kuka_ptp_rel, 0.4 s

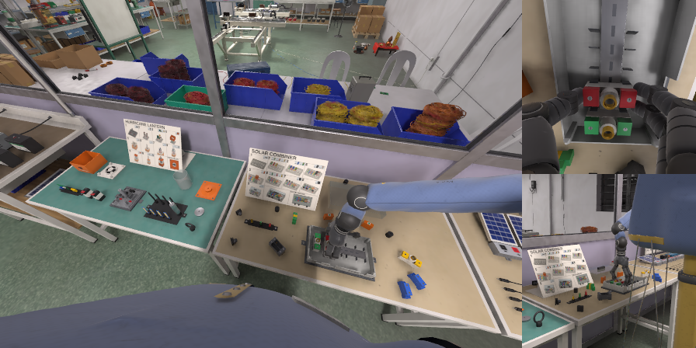R joints 81 44 -124 124 -59 -26 -15, 482 -231 45, -1 0 -100, -100 1 1, 69, tips 0 -46 176, 15 46 178, -15 45 178. Torso joints 844. Base. Camera 129 12 905, 62 16 -77, 24 -97 0

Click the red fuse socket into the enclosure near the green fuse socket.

PTP_REL {A1 0.45, A2 0.02, A3 0.10, A4 0.66, A5 -0.50, A6 0.07, A7 0.69}
GRIP(75.6)
SET_thumb({thumb_x 0.0, thumb_y -31.3, thumb_z 6.2})
SET_index({index_x 0.0, index_y 26.2, index_z 3.5})
SET_middle({middle_x 0.0, middle_y 26.2, middle_z 3.6})
